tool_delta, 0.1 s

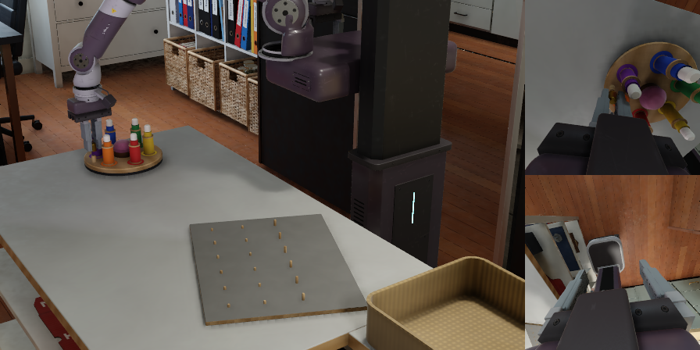R 167 571 2267, 0 100 0, 84 0 55, 94. L -432 722 1886, 0 100 0, 81 0 58, 15. Base. Camera 789, 0 39 92, 100 1 0

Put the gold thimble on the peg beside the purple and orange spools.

R500501500 L499500506500500500485 B500500500
